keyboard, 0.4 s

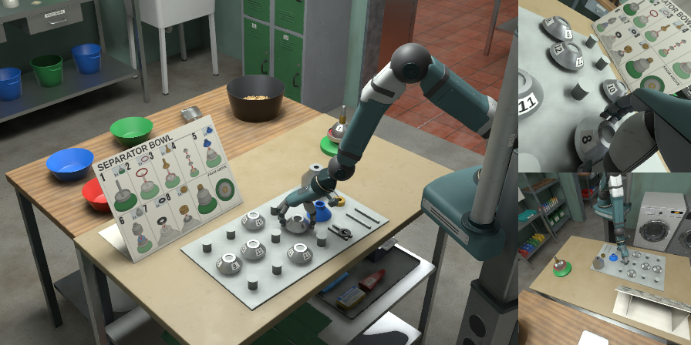R 112 1128 1423, -1 100 1, -98 -1 22, 69, tips 16 5 125, 24 88 125, 6 88 125. Base. Camera 1158, 0 55 83, 100 0 0

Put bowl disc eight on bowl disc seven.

> d1 r8 x15
